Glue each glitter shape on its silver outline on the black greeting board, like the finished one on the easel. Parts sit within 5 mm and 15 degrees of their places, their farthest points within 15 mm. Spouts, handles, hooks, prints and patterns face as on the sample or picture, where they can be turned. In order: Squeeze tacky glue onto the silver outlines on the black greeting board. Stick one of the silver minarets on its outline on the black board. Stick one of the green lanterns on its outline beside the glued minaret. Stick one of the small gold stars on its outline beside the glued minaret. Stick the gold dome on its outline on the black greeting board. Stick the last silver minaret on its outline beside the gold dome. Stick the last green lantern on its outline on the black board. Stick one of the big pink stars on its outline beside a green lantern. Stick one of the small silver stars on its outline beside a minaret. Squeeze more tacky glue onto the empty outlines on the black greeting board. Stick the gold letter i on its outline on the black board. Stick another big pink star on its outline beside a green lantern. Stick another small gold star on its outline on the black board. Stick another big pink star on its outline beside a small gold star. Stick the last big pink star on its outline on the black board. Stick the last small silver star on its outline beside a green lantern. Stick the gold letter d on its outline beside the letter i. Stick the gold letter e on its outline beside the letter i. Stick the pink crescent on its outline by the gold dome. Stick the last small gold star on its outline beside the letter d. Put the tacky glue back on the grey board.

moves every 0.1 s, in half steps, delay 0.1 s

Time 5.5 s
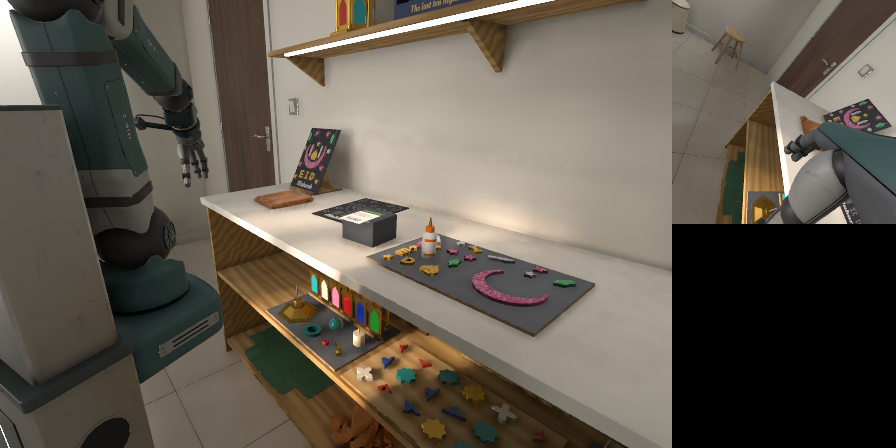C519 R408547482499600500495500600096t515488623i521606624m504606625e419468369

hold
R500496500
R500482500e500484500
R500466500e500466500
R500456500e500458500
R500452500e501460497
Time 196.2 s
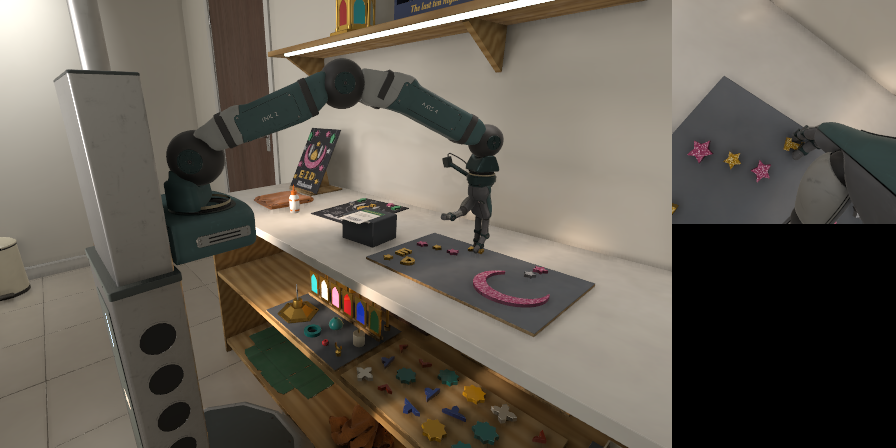C519 R578583457448580471570560538096t515464606i524628612m504610625e504493448

R517500481500440500500
R519500484500442500500
R516500488500452500500
R512500493500466500500
R505500497500482500500m500501500
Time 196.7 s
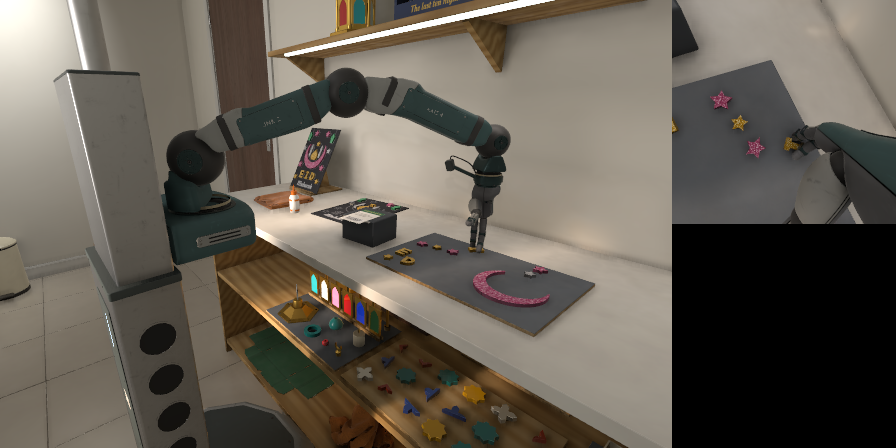C519 R583582452470580448541560569096t515464606i524628612m504609625e506497448

hold
R500500500m500502500
Rm500501500
Rm500499500
Rm500499500
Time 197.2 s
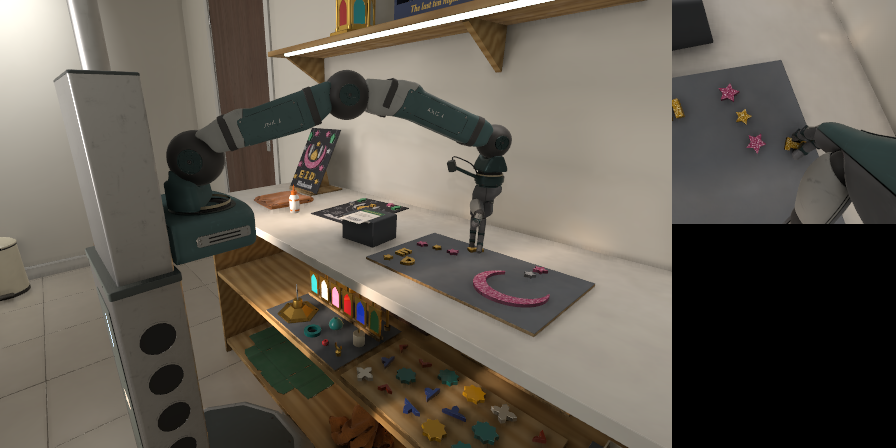C519 R584583451474580446535560572096t515464606i524628612m504611625e506498448

R500494500
R500476500
R500460500
R500460500
R500470500
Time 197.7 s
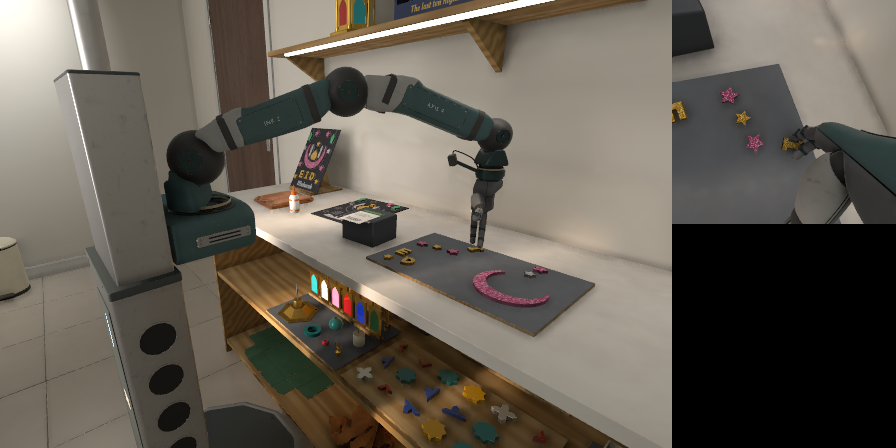C519 R584578451474580446535560572096t515464606i524628612m504610625e505496448

R500484500
hold
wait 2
Rt500501501i500498501
Rt500505506i499493505m500499500
Rt501513511i498485509m500498500
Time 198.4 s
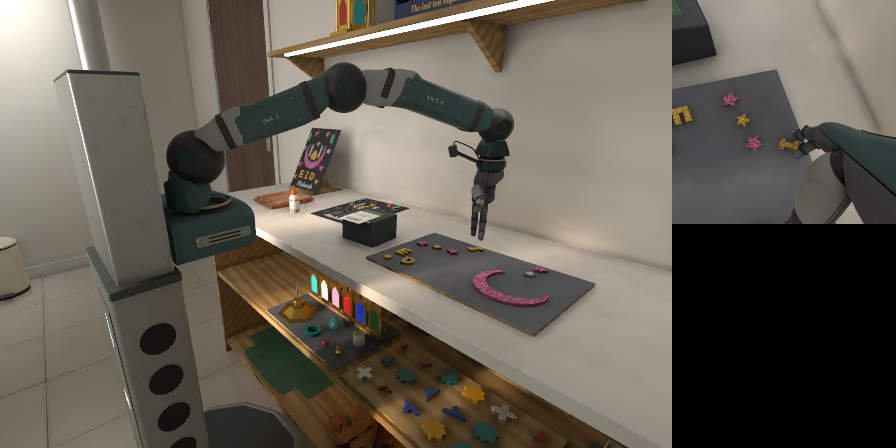C519 R584574451474580446535560572096t515464606i524627613m504610625e505495448

Rt500520514i498481510m500497500
Rt498520512i498484508
Rt500513507
Rt501506503
Rt501502501
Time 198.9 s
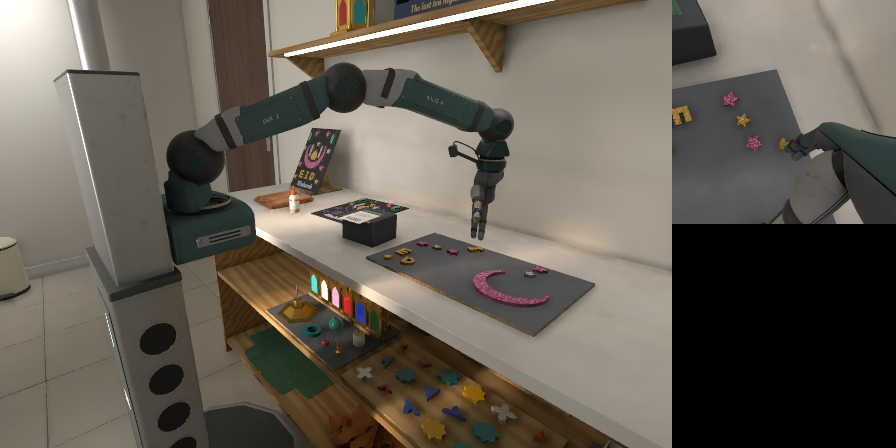C519 R584574451474580446535560572096t515486623i521607624m504607625e505495448

Rt500502501i500498501m500498501
R497484507500502500500t499512501i500488501m500487500
R492458514501504497500m500487500
R476448542503514489500t500512501i500487500m500488500
R457452579506526478500t500509501i500496500
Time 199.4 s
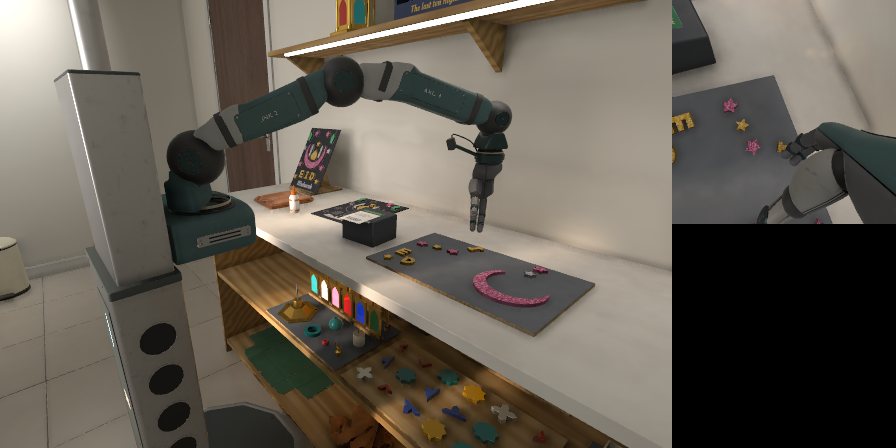C519 R583568454474581447538559571084t515496624i521595625m504595625e503492448

R440464603510532473500i500495500m500495500
R434476609514534473500t500503498m500496500
R433484607518532475500t500499500i500494500m500496500
R428490606522530478500t501515500i500487500m500492499
R422494604524530478500t500506500i500496500m500498500
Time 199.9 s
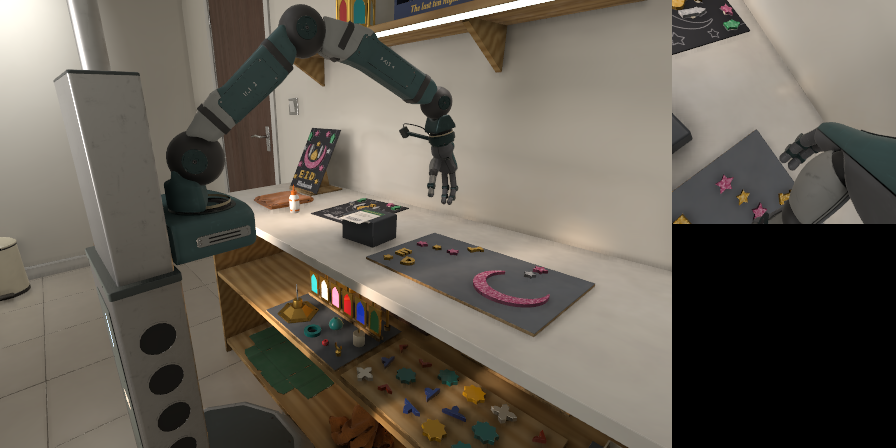C519 R567561482482592465570537561069t515504625i521587625m504588625e484467456

R419496602530528480500t501516499i500492500m500495500
R417500599532528483500t500493499i500508500m500504501
R413504596536526486500
R410506595538522489500m500504500
R406508593542520492500
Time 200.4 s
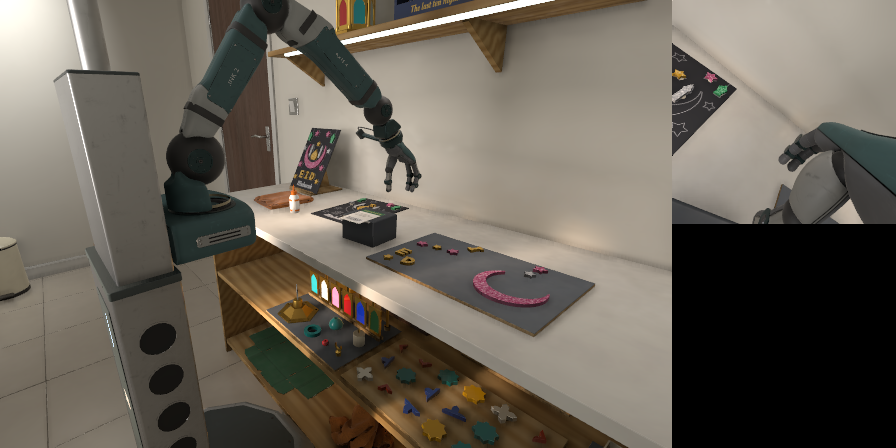C519 R545561509493600498588507547064t516508624i521587626m504588626e465454459

R403512588544518495500
R399514584546516498500
R394516577548514502500
R391518572550512505500
R390522565550510510500
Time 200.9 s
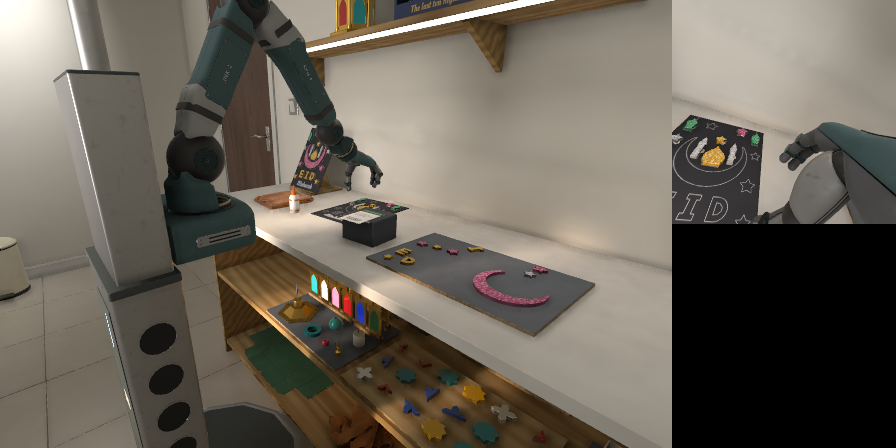C519 R518564533498592539594488531068t515505624i521588625m504588625e454451463

R389526559551506511500
R387528553550502514500
R388528546549500520500
R390530542548498522500
R394534540548494525500
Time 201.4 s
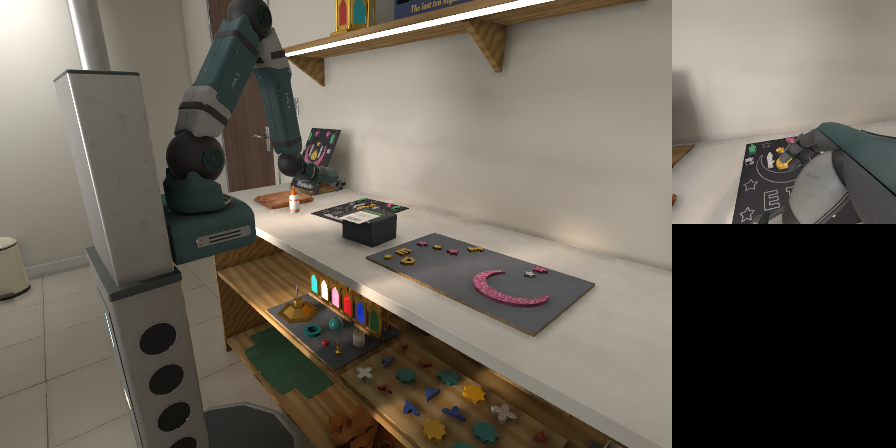C519 R488570548489563577597490522068t516505624i521588625m504588625e453456477

R406538537542492524500
R422540530535492523500
R448542519524494516500
R473544509511496507500
R490534503
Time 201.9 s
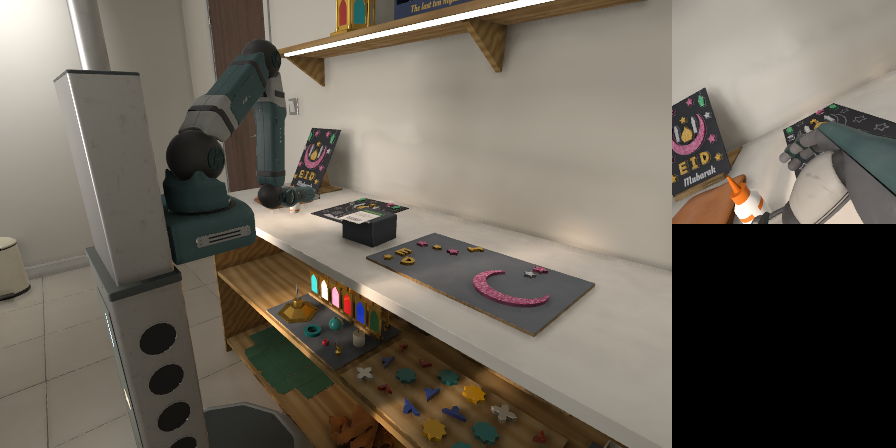C519 R468580556476534591597500526068t516505624i521588625m504588625e454475500

hold
hold
R498500501
R496506512500498500500
R494510525500496500500
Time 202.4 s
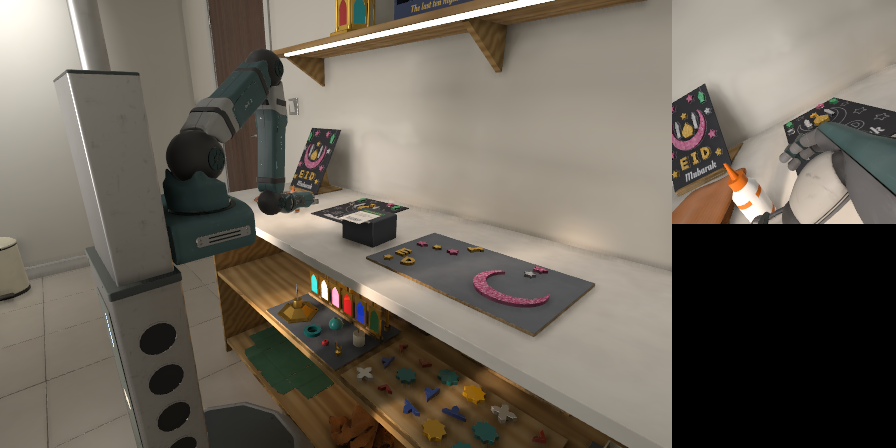C519 R467583556475533591596500526068t516505624i521588625m504588625e455480504

R491512531500496500500
R489512532500494500500
R488514535500494500500
R488514535500494500500
R487512533500494500500
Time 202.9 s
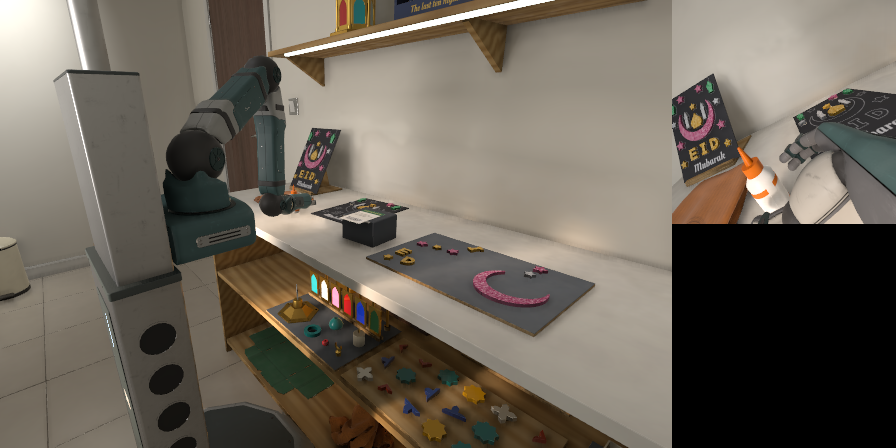C519 R464587565471533590595500531068t516505624i521588625m504588625e453483507

R487512533500494500500
R489510528
R492506518500498500500
R496502509
hold
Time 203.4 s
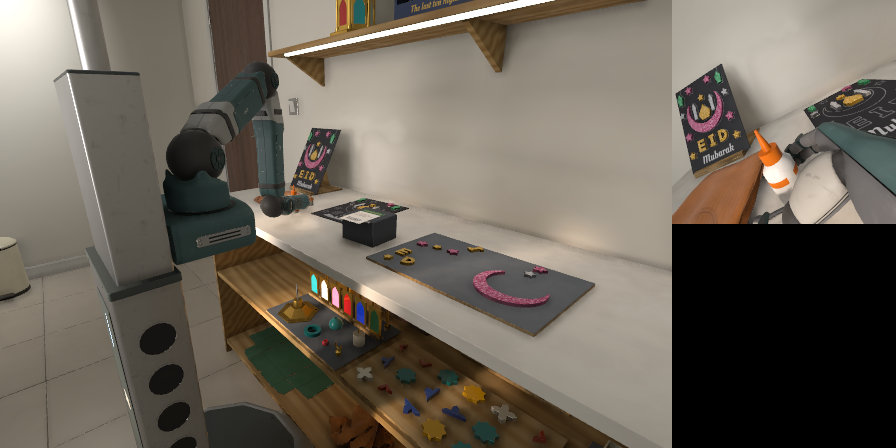C519 R461589572467533588594500535068t516505624i521588625m504588625e450487510

R500500500
hold
Rt500507500i500495500m500495500
hold
Rm500495500
Rt499505500i500495500m500495500
Rt499504500i500495500m500495500
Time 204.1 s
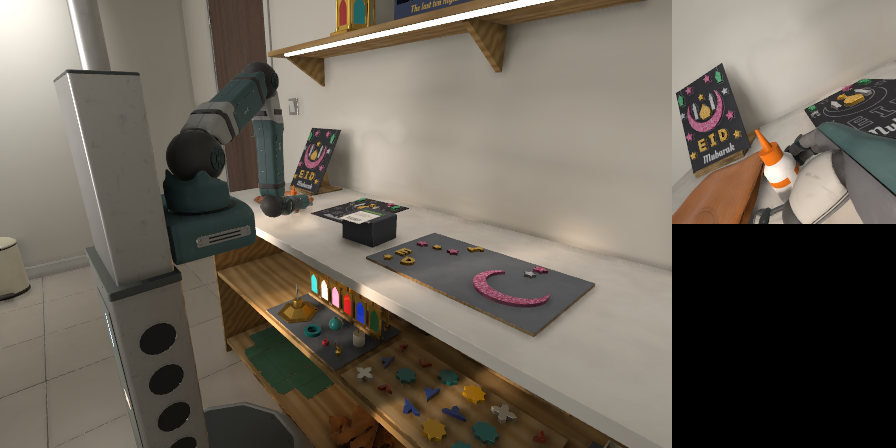C519 R461589572467533588594500535057t516512624i521584625m504583625e450487510

Rt500504500i500495500m500495500
Rt500504500i500495500m500495500
Rt500504500i500495500m500495500
Ri500495500m500495500
Rt500504500i500495500m500495500
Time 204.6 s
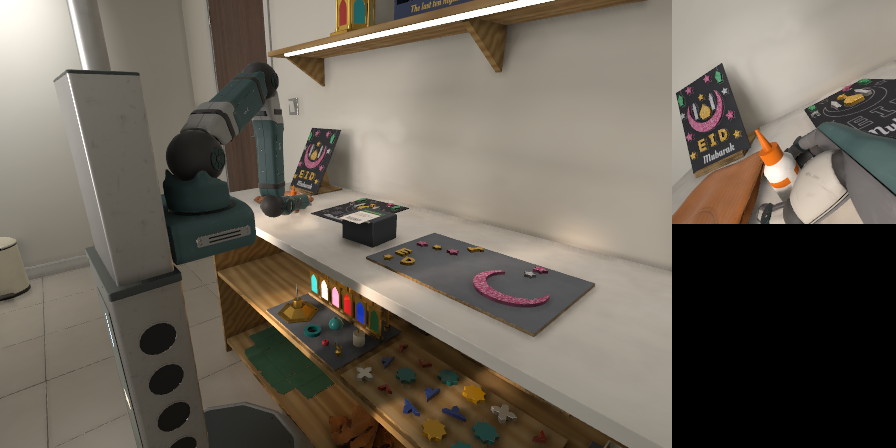C519 R461589572467533588594500535043t515517624i521576625m504576625e450487510

Rt500504500i500495500m500495500
Rt500504500i500495500m500495500
Rt500504500i500495500m500495500
Rt500504500i500495500m500495500
Rt500504500i500495500m500495500
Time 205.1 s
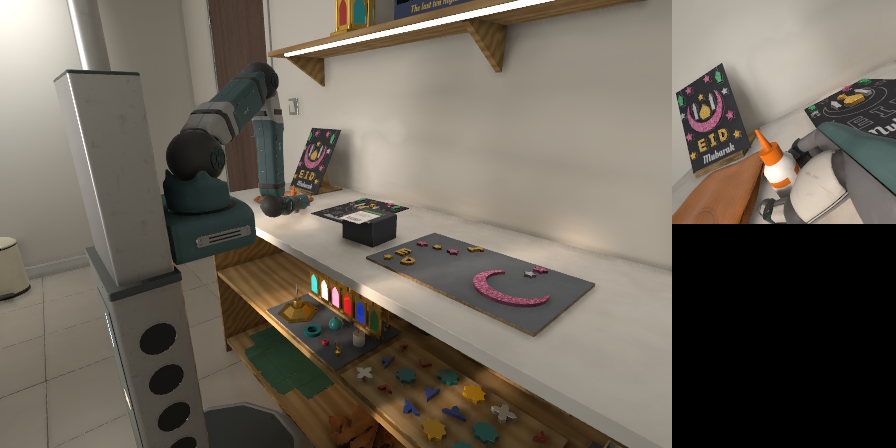C519 R461589572467533588594500535031t515523624i521568626m504568625e450487510

Rt500504500i500495500m500495500
Rt500504500i500494500m500495500
Rt500504500i500494500m500495500
Rt500504500i500494500m500495500
Rt500505500i500494500m500495500
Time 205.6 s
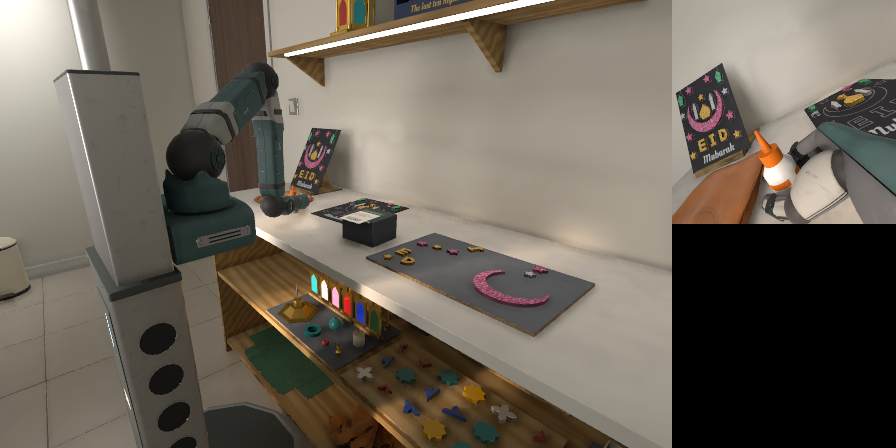C519 R461589572467533588594500535018t515528624i521560626m504561626e450487510

Rt500502500i500494500m500494500
Ri500498499m500499499
Rt500508498i500495498m500499499
Rt501514496i499492496m500498498
Rt501517495i499491496m500496498
